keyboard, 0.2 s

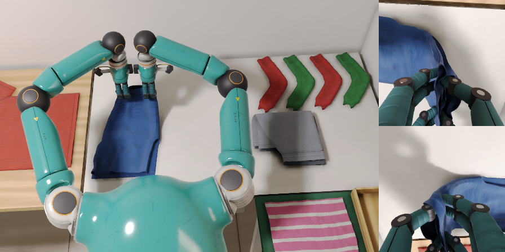R -163 1253 1079, -2 100 -1, 4 -1 -100, 0, tips 0 -7 142, 12 7 144, -12 7 145. L -249 1253 1079, 3 100 0, -4 0 100, 0, tips 0 6 143, 12 -8 145, -12 -8 145. Base. Camera 1377, -2 80 60, 100 2 0

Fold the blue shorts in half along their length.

R> r8 s12 i1 L> d1 r10 s12 i1
